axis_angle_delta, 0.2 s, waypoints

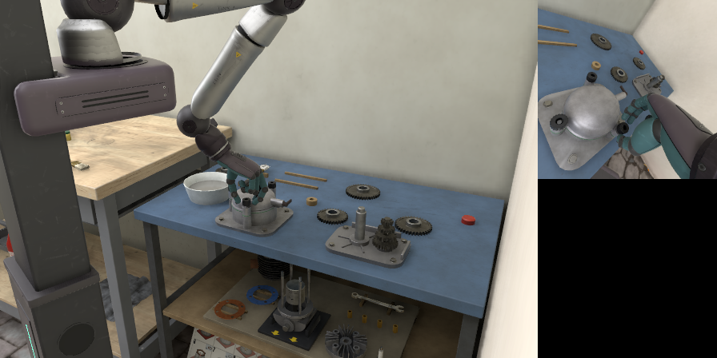R 377 30 91, 1 0 -100, 76 -65 0, 27, tips 15 26 124, 23 68 125, 7 68 126, -10 40 66, -22 39 59. Base. Camera -254 -799 572, 60 70 -38, 76 -65 -1

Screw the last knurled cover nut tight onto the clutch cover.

position: 0.0 0.1 0.1; rotation: 0.00 0.00 1.00 33.0; gripper: 2.7; thumb: 0.0 0.0 0.0; index: 0.0 0.0 0.1; middle: 0.0 0.0 0.0; ring: 0.0 0.0 0.0; little: 0.0 0.0 0.0
base: 0.0 0.0 0.0
